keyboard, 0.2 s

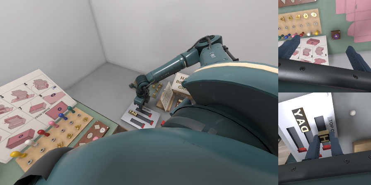R 17 519 335, 0 100 1, 48 -1 88, 23. L -561 194 -31, 0 100 0, -75 0 -66, 110. Base. Head -41 49. Camera 594, 0 75 66, 100 0 0

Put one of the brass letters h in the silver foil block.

R> a9 f7 s32 x23
